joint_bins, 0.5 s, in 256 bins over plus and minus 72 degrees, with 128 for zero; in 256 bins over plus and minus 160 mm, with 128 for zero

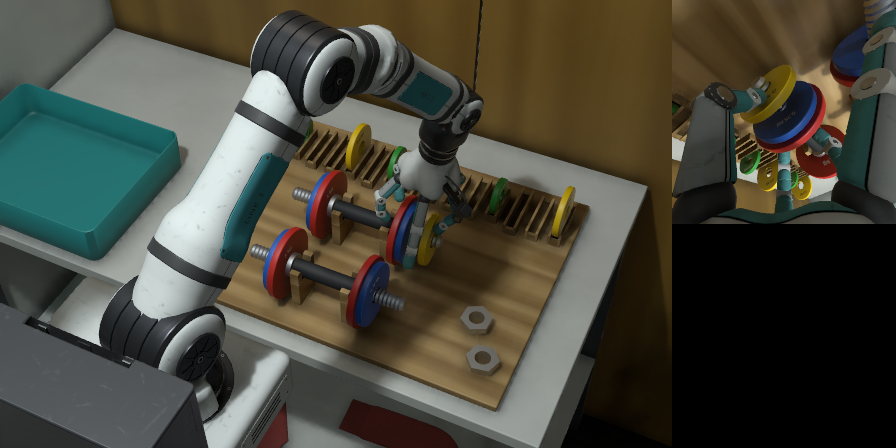R joints 14 43 93 14 51 -114, 607 -90 126, -6 21 -98, 1 98 21, 76, tips 0 -46 147, 112 -37 130, 27 38 147, -27 37 146, -112 -36 129. Torso joints 737. Base. Camera -482 -537 1354, 60 33 -73, 45 -89 -3

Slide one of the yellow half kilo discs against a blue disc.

123 128 130 129 125 132 123 128 128 128 128 128 128 128 128 128 128 128 128 128 128 128 128 128 128 128
